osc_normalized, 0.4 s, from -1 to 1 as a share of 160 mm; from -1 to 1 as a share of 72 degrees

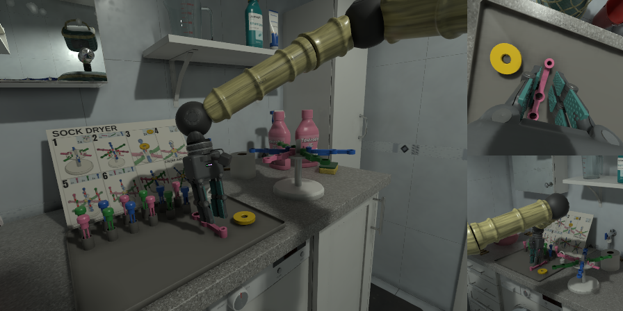R 746 -86 52, -22 2 -98, 8 100 0, 26. Base. Camera 326 224 307, 71 -67 -22, -69 -72 -5

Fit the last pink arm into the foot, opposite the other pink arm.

[-0.001, 0.000, -0.131, 0.000, 0.000, 0.000, 0.54, 0.000, 0.000, 0.000]
